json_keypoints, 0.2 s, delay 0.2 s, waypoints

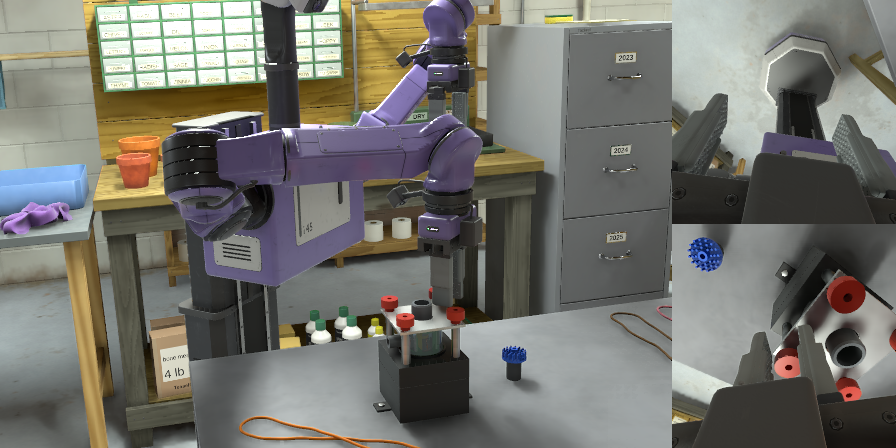R 497 -259 152, 0 0 -100, -2 -100 0, 26. L 326 153 321, 0 0 -100, 0 -100 0, 94. Base. Camera 920 -1253 550, -50 82 -26, 86 51 -4
{"right": {"points": [497.6, -259.0, 271.6, 497.8, -236.1, 151.6, 496.7, -282.0, 151.6]}, "left": {"points": [325.8, 152.6, 441.1, 325.8, 95.6, 321.1, 325.7, 209.6, 321.1]}, "base": [0.0, 0.0, 0.000]}

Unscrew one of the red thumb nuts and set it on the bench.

{"right": {"points": [479.4, -261.2, 272.0, 480.3, -237.9, 152.1, 479.3, -283.9, 152.0]}, "left": {"points": [324.5, 152.7, 441.1, 324.6, 95.6, 321.1, 324.5, 209.6, 321.1]}, "base": [0.0, 0.0, 0.001]}
